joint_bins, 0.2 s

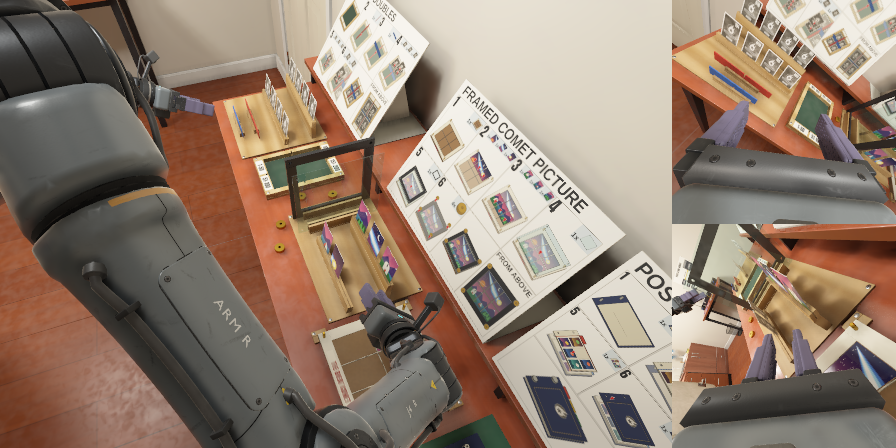R joints -11 59 -31 81 -26 37 -121, 345 -332 84, 42 79 -45, 50 -62 -60, 26. L joints -38 32 8 115 -18 -12 -128, 394 327 172, 80 -26 -53, -8 -94 34, 94. Torso joints 605. Base. Camera 19 -565 807, 43 45 -78, 71 -70 -1

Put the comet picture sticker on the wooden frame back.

139 118 111 114 138 152 89 71 128 128 128 128 128 128 128 255 128 128 128 128
